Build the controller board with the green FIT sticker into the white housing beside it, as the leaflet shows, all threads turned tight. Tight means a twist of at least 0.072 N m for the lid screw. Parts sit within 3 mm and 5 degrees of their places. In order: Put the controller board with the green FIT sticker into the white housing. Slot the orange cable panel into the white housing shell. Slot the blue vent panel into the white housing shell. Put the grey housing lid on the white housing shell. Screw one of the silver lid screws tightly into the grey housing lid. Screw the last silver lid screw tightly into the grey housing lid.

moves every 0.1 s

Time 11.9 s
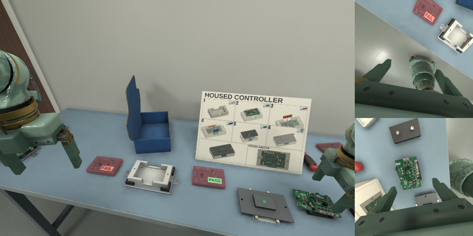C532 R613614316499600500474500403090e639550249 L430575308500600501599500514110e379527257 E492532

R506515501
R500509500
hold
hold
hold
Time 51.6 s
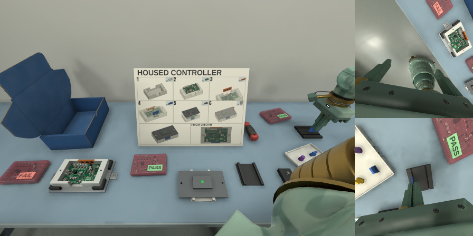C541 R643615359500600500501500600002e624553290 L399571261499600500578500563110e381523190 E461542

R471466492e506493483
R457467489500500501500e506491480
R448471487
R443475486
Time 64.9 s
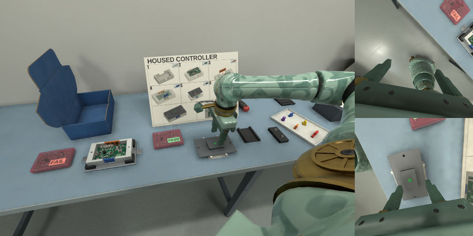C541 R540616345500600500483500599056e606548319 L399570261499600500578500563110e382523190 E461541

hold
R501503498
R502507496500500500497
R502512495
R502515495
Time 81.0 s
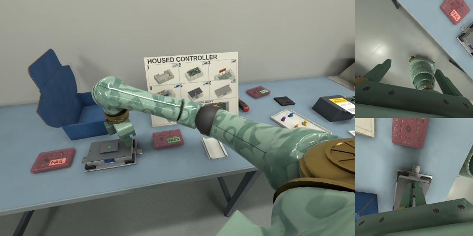C541 R457615336500600500558500418008e527579330 L399571261499600500578500563110e382523190 E461541

R500502499
hold
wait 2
R501499501
hold
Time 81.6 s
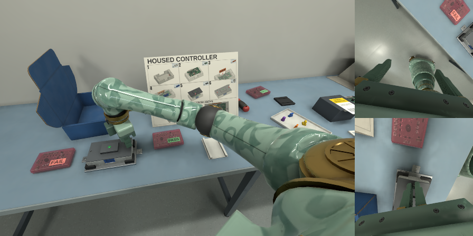C541 R457615336500600500558500418008e527580330 L399571261499600500578500563110e382523190 E461541

R500501500
R500504500
R500505500
R500504499
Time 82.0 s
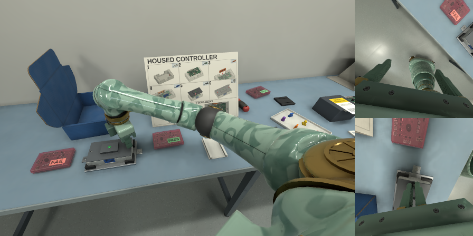C541 R457616336500600500558500418008e527580330 L399571261499600500578500563110e382523190 E461541

hold
hold
R501500500
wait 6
R502500500500524500500
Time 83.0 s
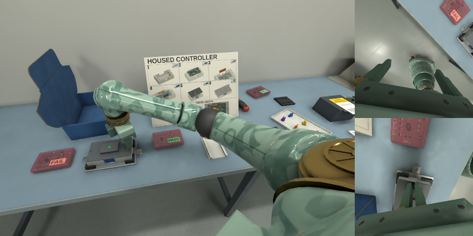C541 R457617336500600500558500418008e527581329 L399571261499600500578500563110e382523190 E461541

R502501500501549500500
R501501500501558500500
R502501500501558500500
R502501500501558500500e503492505
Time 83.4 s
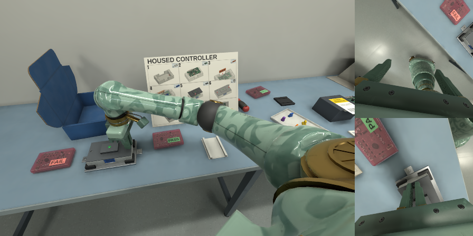C541 R457617336500600500481500402008e528576332 L399571261499600500578500563110e382523190 E461541

R502501500501559500500
R502501501501559500500
R502501501501558500500
R502501501501558500500
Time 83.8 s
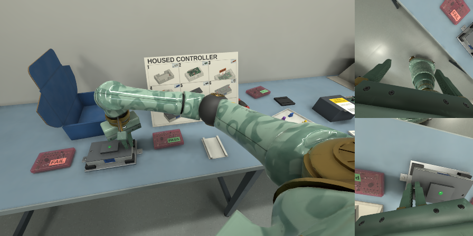C541 R457617336500600500412500452008e529572334 L399571261499600500578500563110e382523190 E461541

R502501501501559500500
R502501501500559500500
R502501501500558500500
R502501501501558500500
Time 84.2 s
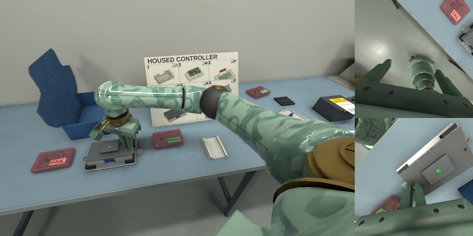C541 R457617336499600500407500538008e530567336 L399571261499600500578500563110e382523190 E461541

R502501501501558500500
R502501501501558500500e500493502
R502501501500558500500
R502501501500559500500
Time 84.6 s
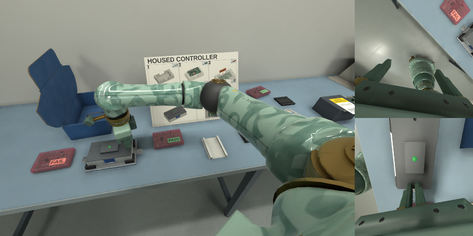C541 R457617336499600500470500595008e530563337 L399570261499600500578500563110e382523190 E461541

R502501501500559500500
R502501501500558500500
R502501501501558500500
R502501501501558500500
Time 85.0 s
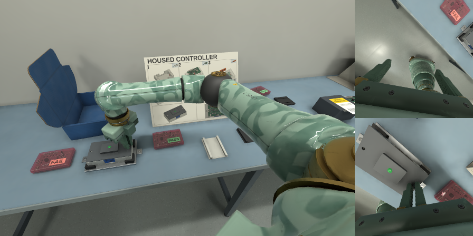C541 R457617336499600500555500584008e530558338 L399570261499600500578500563110e382523190 E461541

R502501501500558500500
R502500501500559500500
R502500501501558500500
R502500501501559500500
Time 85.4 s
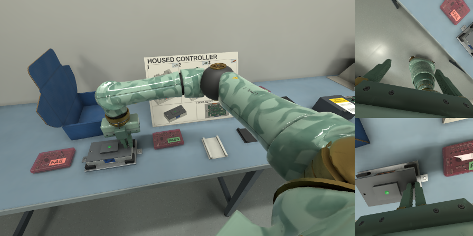C541 R457617336500600500599500511008e529552339 L399570261499600500578500563110e382523190 E461541

R502500501501555500500
R502500501500534500500
hold
R501500501501502500500
